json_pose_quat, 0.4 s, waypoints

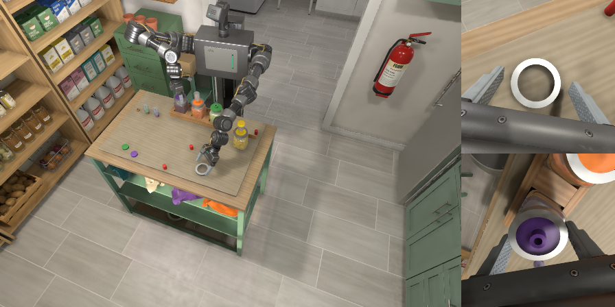R 399 -204 152, 0 0 -100, 80 60 0, 79. L 808 62 52, 40 -41 -82, -71 -70 0, 98. Base. Camera 1609 432 1341, -58 -15 -80, -24 97 -1
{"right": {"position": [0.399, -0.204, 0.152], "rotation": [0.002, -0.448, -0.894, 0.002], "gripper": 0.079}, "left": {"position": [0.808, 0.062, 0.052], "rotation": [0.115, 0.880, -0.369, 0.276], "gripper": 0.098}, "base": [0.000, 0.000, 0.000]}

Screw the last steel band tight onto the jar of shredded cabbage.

{"right": {"position": [0.399, -0.205, 0.151], "rotation": [0.001, -0.780, -0.626, 0.002], "gripper": 0.073}, "left": {"position": [0.809, 0.061, 0.030]}}
